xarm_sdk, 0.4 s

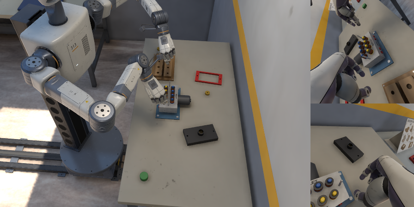R 524 10 133, 13 16 -98, 82 -57 1, 15, tips 15 26 124, 15 68 126, 7 44 74, -10 40 66, -22 39 60. L 458 270 150, 23 11 -97, -42 91 0, 14, tips 15 -26 124, 15 -67 126, 6 -43 74, -10 -41 66, -21 -39 59. Base. Camera 811 -794 1144, -23 59 -77, 93 37 0
right.set_servo_cartesian([523.7, 9.9, 133.1, 179.2, -11.7, 55.3])
right.set_gripper_position(129)
right.move_thumb(14.9, 26.3, 124.0)
right.move_index(15.4, 68.1, 125.5)
right.move_middle(6.6, 43.7, 73.7)
right.move_ring(-10.1, 40.3, 65.8)
right.move_little(-21.6, 38.9, 59.7)
left.set_servo_cartesian([458.3, 270.4, 149.7, 179.9, 15.0, -155.0])
left.set_gripper_position(125)
left.move_thumb(15.2, -26.1, 124.2)
left.move_index(15.0, -67.1, 125.7)
left.move_middle(6.1, -43.4, 73.9)
left.move_ring(-9.9, -40.5, 65.9)
left.move_little(-21.4, -38.9, 59.3)
base.move(0.0, 0.0, 0.0)

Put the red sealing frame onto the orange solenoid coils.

right.set_servo_cartesian([523.1, 10.8, 133.5, 179.1, -11.7, 55.3])
right.set_gripper_position(125)
right.move_thumb(15.1, 27.1, 124.0)
right.move_index(15.3, 67.4, 125.5)
right.move_middle(6.6, 43.9, 73.7)
right.move_ring(-10.2, 40.5, 65.7)
right.move_little(-21.4, 39.2, 60.0)
left.set_servo_cartesian([457.7, 271.3, 150.0, 180.0, 15.1, -154.9])
left.set_gripper_position(127)
left.move_thumb(15.3, -25.9, 124.2)
left.move_index(15.6, -67.4, 125.5)
left.move_middle(6.0, -43.3, 73.9)
left.move_ring(-10.0, -40.6, 65.7)
left.move_little(-21.1, -38.9, 59.3)
base.move(-0.1, 0.1, -5.1)
